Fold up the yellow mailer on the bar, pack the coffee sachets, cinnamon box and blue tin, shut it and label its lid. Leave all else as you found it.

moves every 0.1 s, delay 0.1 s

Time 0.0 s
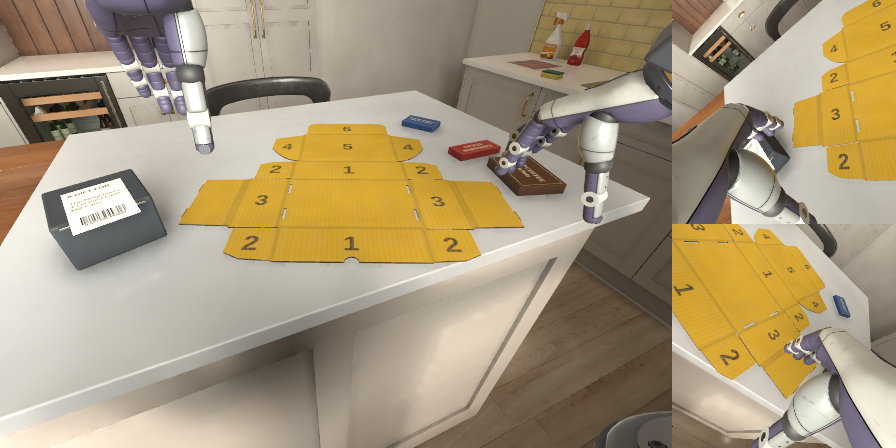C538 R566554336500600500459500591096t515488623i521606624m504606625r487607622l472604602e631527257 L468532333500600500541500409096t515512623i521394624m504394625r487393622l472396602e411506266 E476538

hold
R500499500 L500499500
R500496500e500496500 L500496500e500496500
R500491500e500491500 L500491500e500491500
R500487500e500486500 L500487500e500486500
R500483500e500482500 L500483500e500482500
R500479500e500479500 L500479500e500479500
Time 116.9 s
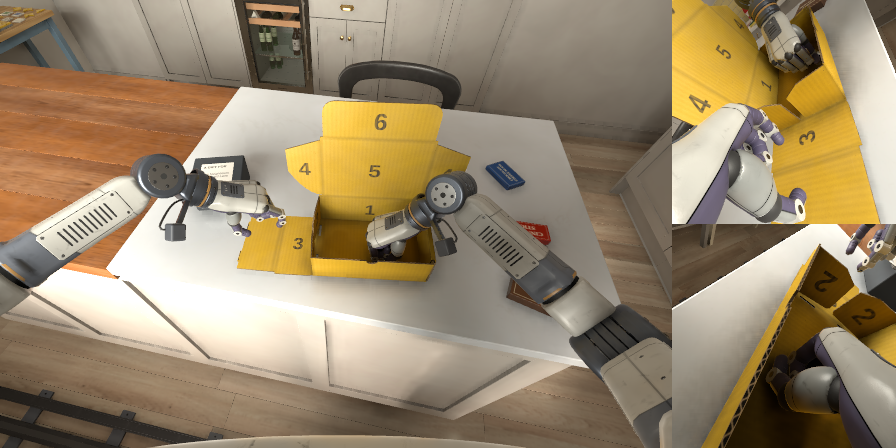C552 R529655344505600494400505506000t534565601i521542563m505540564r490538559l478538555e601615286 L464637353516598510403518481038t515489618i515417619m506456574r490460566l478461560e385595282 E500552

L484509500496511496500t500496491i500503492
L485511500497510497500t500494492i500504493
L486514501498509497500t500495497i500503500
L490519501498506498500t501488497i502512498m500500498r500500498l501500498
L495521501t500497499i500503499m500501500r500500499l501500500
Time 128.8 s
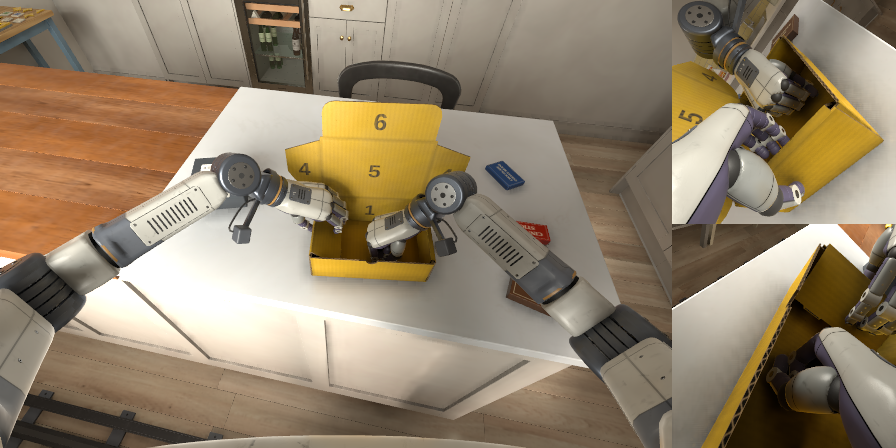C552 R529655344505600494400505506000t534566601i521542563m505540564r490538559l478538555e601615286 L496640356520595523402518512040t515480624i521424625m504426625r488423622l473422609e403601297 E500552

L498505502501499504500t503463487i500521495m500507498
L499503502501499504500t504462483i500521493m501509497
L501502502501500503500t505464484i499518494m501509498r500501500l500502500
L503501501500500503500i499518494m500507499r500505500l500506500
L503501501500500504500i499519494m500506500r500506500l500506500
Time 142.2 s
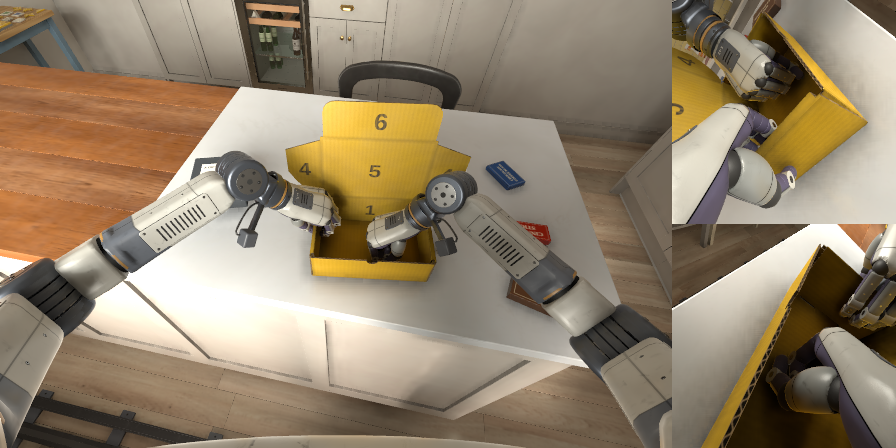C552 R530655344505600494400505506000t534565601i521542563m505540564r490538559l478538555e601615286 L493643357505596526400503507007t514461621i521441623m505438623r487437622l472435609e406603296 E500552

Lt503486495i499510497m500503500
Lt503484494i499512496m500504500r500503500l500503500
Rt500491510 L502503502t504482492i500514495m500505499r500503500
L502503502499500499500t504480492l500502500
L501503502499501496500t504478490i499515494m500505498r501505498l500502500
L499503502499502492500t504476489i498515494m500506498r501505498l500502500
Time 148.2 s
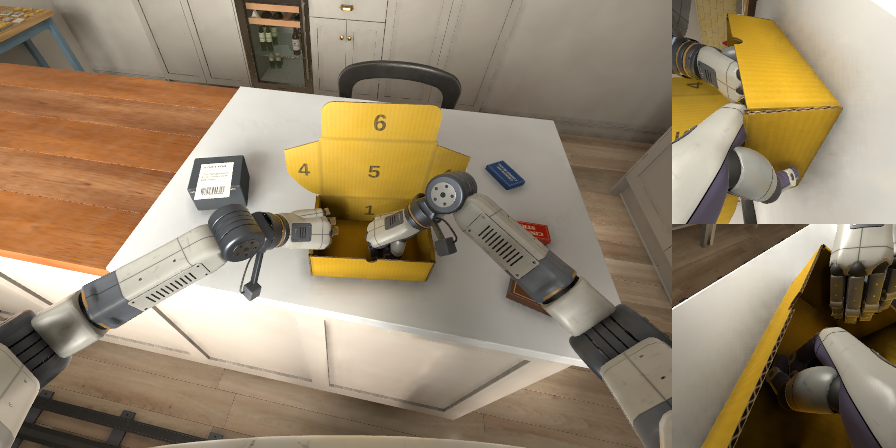C552 R529655344505600494400505506000t534566601i521542563m505540564r490538559l478538555e600615286 L492645356505574567400501507007t515463624i521442625m504441625r487442622l472443610e399612281 E500552

L499497502t500500499i500500499m500499500r500500499l500500499
L499495502t500502500i500499500m500498500r500499500l500499499
L499491502498500500500t500507500i500495500m500495500r500492500l498493500
L499485501489500501500t500509501i500491500m500493500r500490500l500489500
L500480498478499503500r500493500l500490500
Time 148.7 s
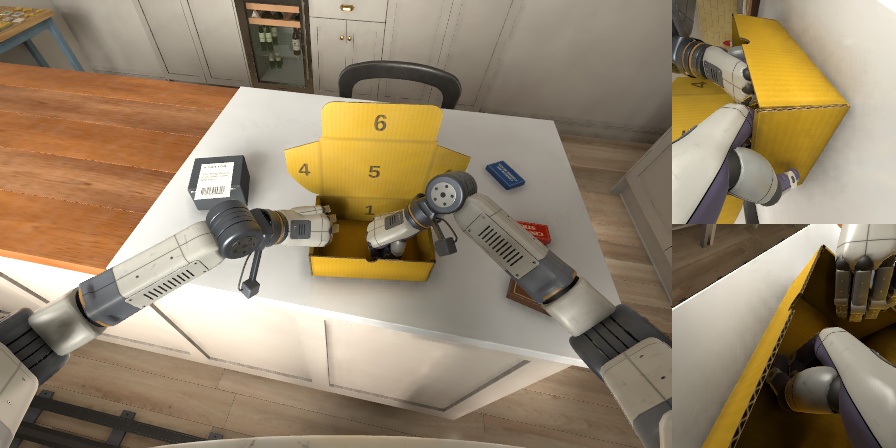C552 R529655344505600494400505506000t534565601i521542563m505540564r490538559l478538555e600615286 L492642356505574567400501507015t515467624i521438625m504438625r487438622l472439609e399611282 E500552

L501478497472499504500t500506500i500495500m500495500r500495500l501493500
L500478497471500504500t500506500i500496500m500495500r500496500l500494500
L500480497471500504500l500496500
L500482498472500504500t500504500i500496500m500496500r500497500l500496500
L500485499471500505500t500503500
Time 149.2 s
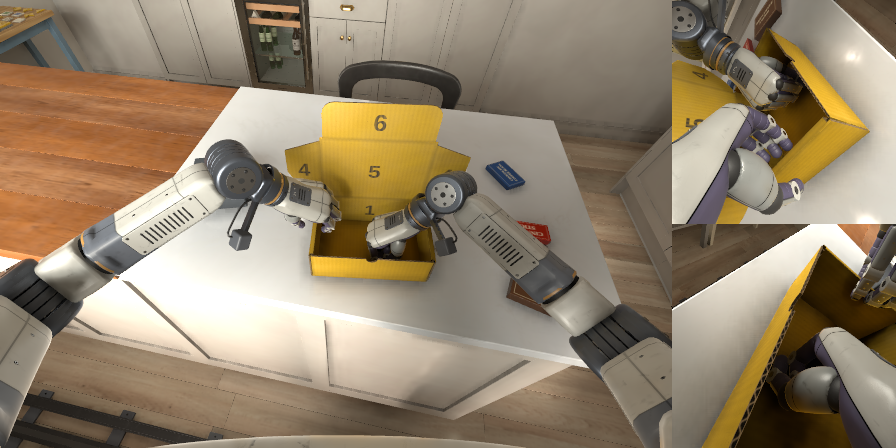C552 R529655344505600494400505506000t534565601i521542563m505540564r490538559l478538555e600615286 L491632352500596529400498506034t515478624i521429625m504429625r487428622l473426609e403601296 E500552

L500487500472500505500t500503500i500497500m500497500r500497500l500498500
L500491500477500504500
L500494500483500503500l500499500
L500497501490500502500
hold
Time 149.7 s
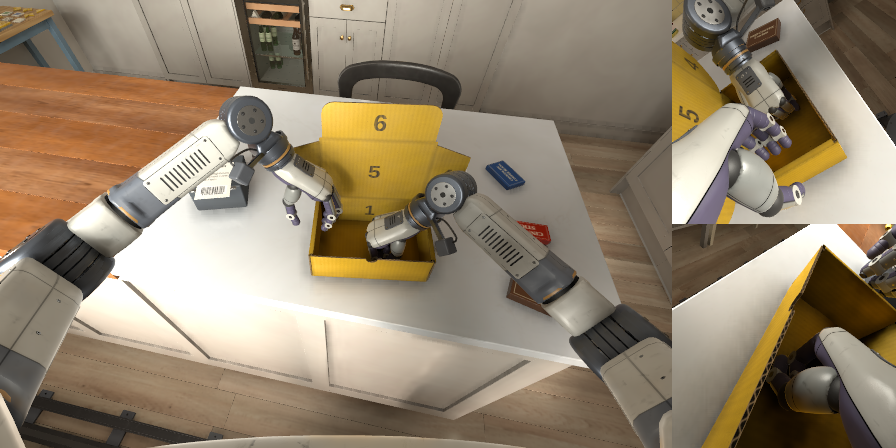C552 R529655344505600494400505506000t534565601i521542563m505540564r490538559l478538555e600615286 L491626349493599487401494508042t515481624i521425625m504425625r487424622l473423609e413595306 E500552

L500501502499500500500
hold
hold
Lt505498501i500496501m500499501
Lt529484498i501481499m500489502r500495500l499499500
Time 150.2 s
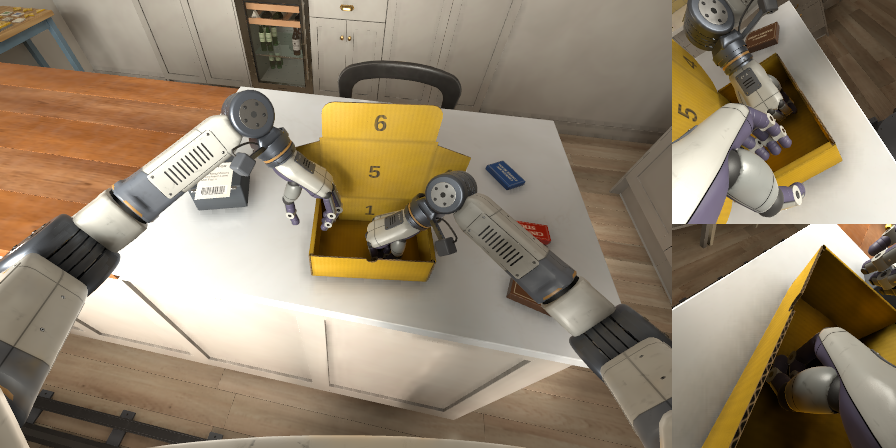C552 R529655344505600494400505506000t534565601i521542563m505540564r490538559l478538555e601615286 L491625349493598484401494509042t515481624i521424625m504425625r487424622l473423609e414595307 E500552

Lt549463486i503458491m500460501r499476500l497491499
Rt500489510 Lt546444468i505443475m500441489r497456494l493478494
Lt518437457i504458478m501441476r496445480l490466485
Lt491449462i502479485m501464478r497459478l492469481
Lt486472479i501491491m500484487l495480485
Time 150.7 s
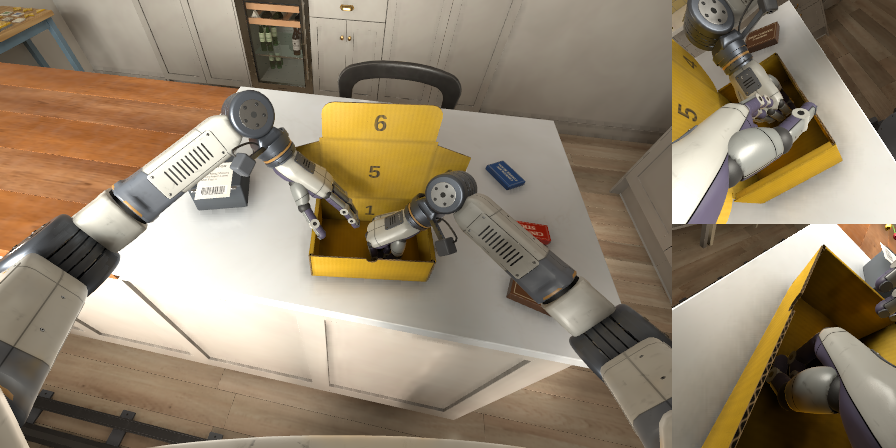C552 R529655344505600494400505506000t534565601i521542563m505540564r490538559l478538555e601615286 L491625349493598484401494509041t571415588i526363604m504357611r483370610l464393599e414595307 E500552

Lt496492492i500502501m500497497l498492492
Lt499504506i498543519m500525517r500508507l499499499
Lt497517517i495587503m500580517r503549521l502519512
Lt486526523i495588461m501605477r506594499l511563510
Lt476529519i497550446m501576441r507589451l517579476
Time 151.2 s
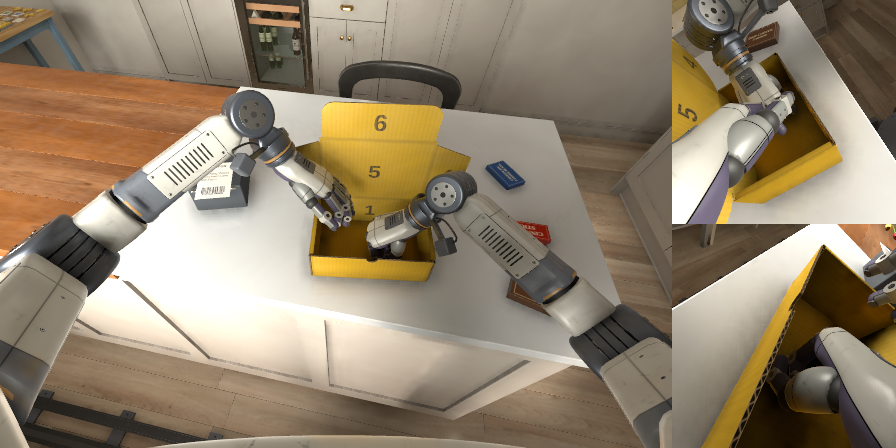C552 R529655344505600494400505506000t534565601i521542563m505540564r490538559l478538555e601615286 L491625349493598484401494509000t558409588i523430613m504408626r484392619l463393598e414595307 E500552

Lt480520511r505550442l512555455
Lt488510504l507517459
Lt496504502i500500496m500500494l503501486
Lt499502500r500499494l501500495
R502505499 L497507498497500503500l501500497
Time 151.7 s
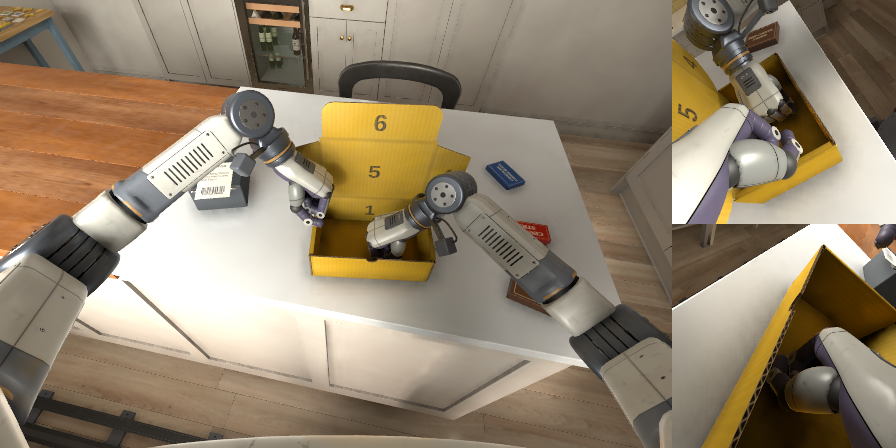C552 R529655344505600494400505506000t534565601i521542563m505540564r490538559l478538555e601615286 L491625349493598484401494509000t535433603i521458564m505460565r490464563l478463558e414595307 E500552

R501492499 L492516491492501509500m500500499
R501479500t500490510 L492522489491502510500
R501469500t500493506 L498523493494502506500
R500464499t500506495 L501521496
R500465499t500508493 L500517498500500501500
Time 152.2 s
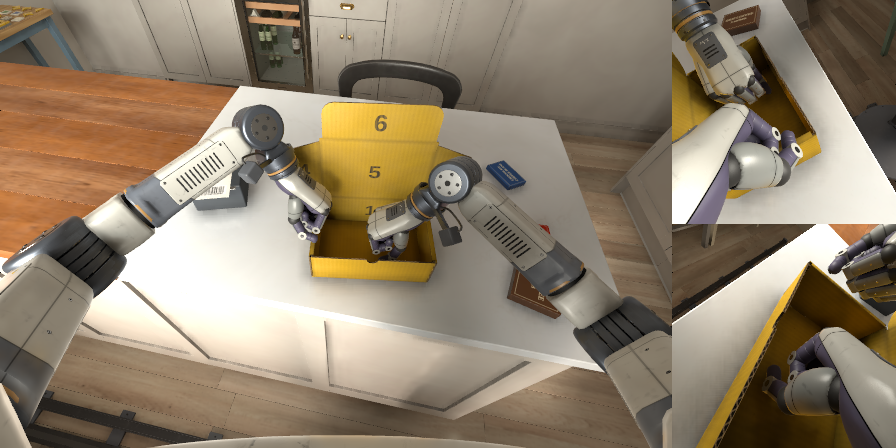C552 R529646343507600494400507506000t534555611i521542564m505540564r490538559l478538555e601613286 L488634344482595474402485512000t535435602i521458563m505460564r490463559l478463554e416596306 E500552

R502466499t500508492 L499513500
R507469500498500499500t500505495 L499516500
R516477500495499498500 L499518500t498502504
R526488500492499498500 L499520500t497503504
R532498499490499497500 L499521500t497503505r500499500
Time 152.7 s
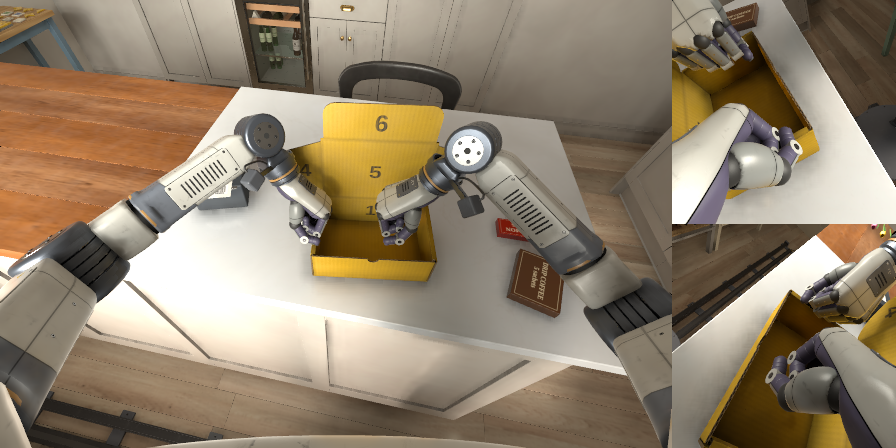C552 R534631343509599491401509505000t534564603i521542563m505540564r490538559l478538555e604607292 L488637346484595475402487512000t536432597i521458563m505460564r490463558l478463554e417597307 E500552

R534503500489499496500 Lt496502505
R534505501489499496500 L499517500t496502506r499499501
R534505501490500496500 L500512500t495502507m500499501
R527507501492500497500 L500506500t495503508
R514512502 L501499500t494503508
